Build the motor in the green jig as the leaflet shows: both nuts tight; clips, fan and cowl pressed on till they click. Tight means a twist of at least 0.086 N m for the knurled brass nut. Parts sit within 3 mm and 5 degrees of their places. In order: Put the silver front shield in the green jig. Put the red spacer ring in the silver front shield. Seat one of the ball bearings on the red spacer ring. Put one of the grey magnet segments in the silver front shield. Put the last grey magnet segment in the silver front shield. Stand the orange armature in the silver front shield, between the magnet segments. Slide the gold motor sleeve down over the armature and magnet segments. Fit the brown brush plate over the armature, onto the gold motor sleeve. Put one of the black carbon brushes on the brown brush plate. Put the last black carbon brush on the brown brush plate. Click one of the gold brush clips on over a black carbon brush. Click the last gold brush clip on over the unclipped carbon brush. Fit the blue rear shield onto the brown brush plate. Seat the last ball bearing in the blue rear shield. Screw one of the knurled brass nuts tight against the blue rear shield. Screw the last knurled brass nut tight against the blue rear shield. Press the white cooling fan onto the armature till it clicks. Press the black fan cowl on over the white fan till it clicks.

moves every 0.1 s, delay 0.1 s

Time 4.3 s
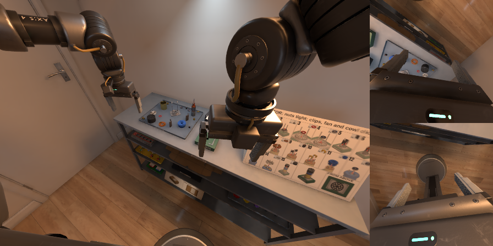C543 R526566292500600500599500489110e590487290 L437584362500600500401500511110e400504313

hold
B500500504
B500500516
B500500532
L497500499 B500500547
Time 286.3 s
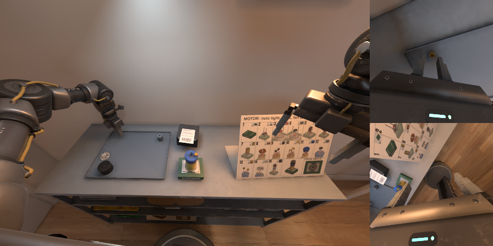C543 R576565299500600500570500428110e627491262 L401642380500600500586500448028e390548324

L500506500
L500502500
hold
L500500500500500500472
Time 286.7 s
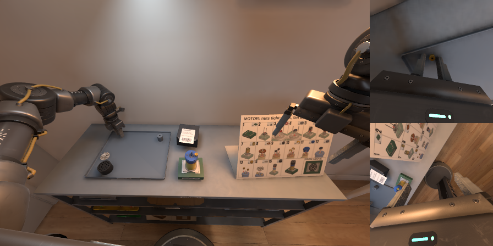C543 R576565299500600500570500428110e627491262 L401646380500600500586500448028e391550325

hold
hold
hold
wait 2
L503496498
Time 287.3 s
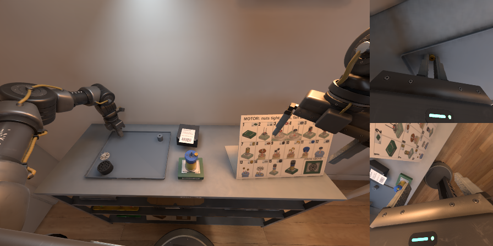C543 R576565299500600500570500428110e627491262 L401646380500600500586500448013e391551325

L508492495
L517487491
L525483486
L534480481
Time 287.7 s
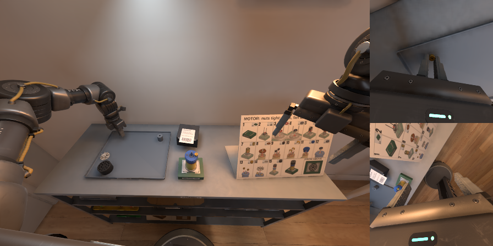C543 R576565299500600500570500428110e627491261 L406642377500600500586500448013e390548324

L541479477
L545479475
L546479475
L546480475e512481504
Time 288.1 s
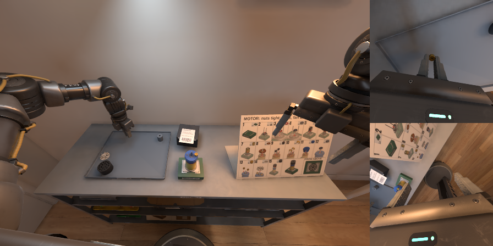C543 R576565299500600500570500428110e627491262 L420634369499600501586501448013e388543322

L546481475e516478505
L547481474e519480506
L547482474e522483507
L546482475e527478507
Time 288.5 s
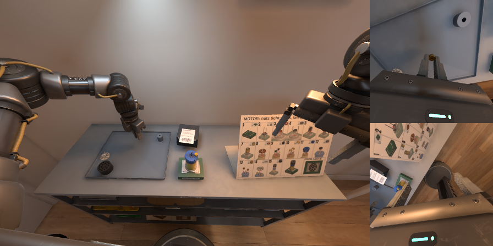C543 R576565299500600500570500428110e627491262 L442625357500600501586501448013e394535324

L546482475e529476506
L546482474
L547483474
L548483474
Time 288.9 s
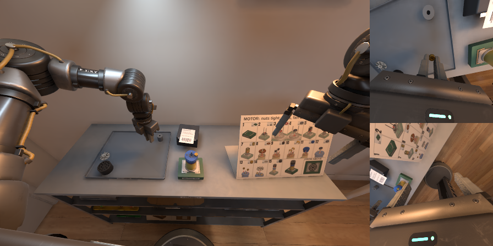C543 R576566299500600500570500428110e627491262 L459619348499600500586501448013e406527327

L547484474
L546484475
L546485475500499499500e540486501
L547486474
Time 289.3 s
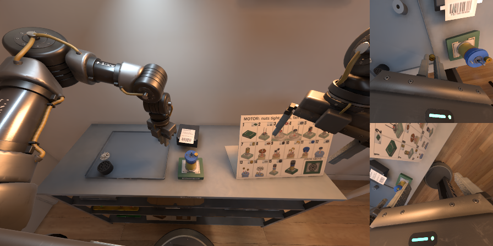C543 R576565299500600500570500428110e627491262 L481611336500600500586501449013e422522329

L545487475
L540490478
L533495482
L520504489
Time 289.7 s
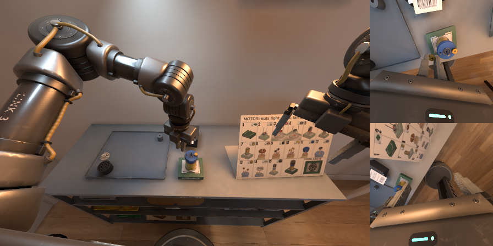C543 R576566299500600500570500428110e627491262 L498606326500600501586500449013e439517329

L510511494
L503511498
L501507500
hold
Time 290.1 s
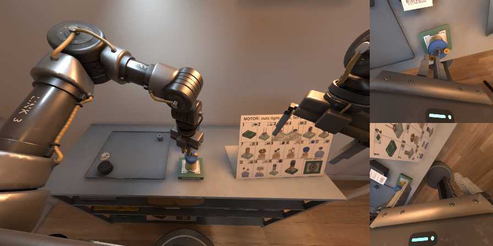C543 R576565299500600500570500428110e627491262 L503610324500600500586500449013e445519329

hold
hold
L499500500
hold
hold
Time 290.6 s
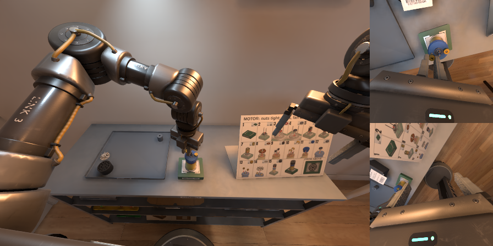C543 R576565299500600500570500428110e627491262 L503610324500600500586500449013e445520330

hold
L500500499
L500502499
L499504499
L499505500500501500500
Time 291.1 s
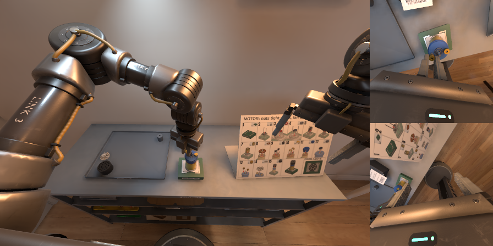C543 R576565299500600500570500428110e627491262 L503611324500600500586500449013e445520330

L499504500
L500504500
L500504500
L500504500
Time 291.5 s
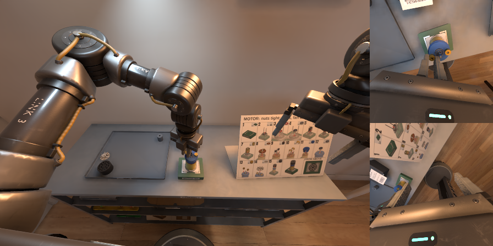C543 R576565299500600500570500428110e627491262 L503613324500600500586500448013e445522330

L499505500
L499504500
L499503500
hold
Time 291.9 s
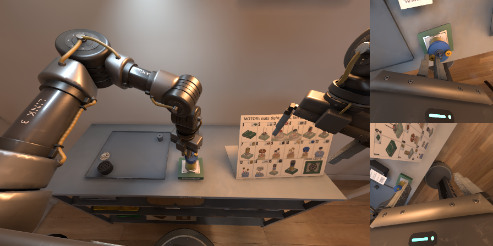C543 R576566299500600500570500428110e627491262 L502614323500600500586500448014e445523331

hold
L499500501500523501500
L498500502500547501500e502492497
L498500503500558500500
